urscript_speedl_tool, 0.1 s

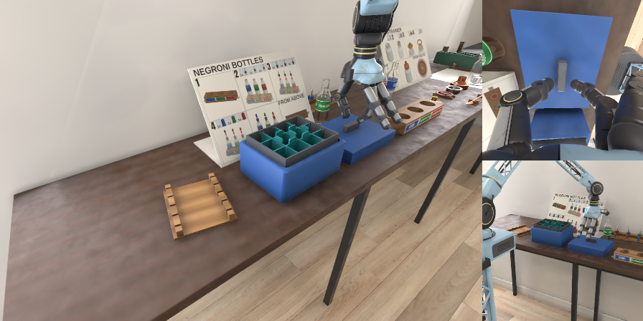R 356 350 762, 4 100 -5, 57 -6 -82, 29, tips 0 -27 176, 30 122 159, 0 25 178, -30 123 159. Camera 452, -2 56 83, 100 3 0

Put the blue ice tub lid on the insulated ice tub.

speedl(in_tool([0.003, -0.003, 0.080, 0.00, 0.00, 0.00]), a=5)
rq_move(206)
set_thumb([0.000, 0.000, 0.000])
set_index([0.000, -0.005, 0.010])
set_middle([0.000, 0.000, 0.000])
set_ring([0.000, 0.000, 0.000])
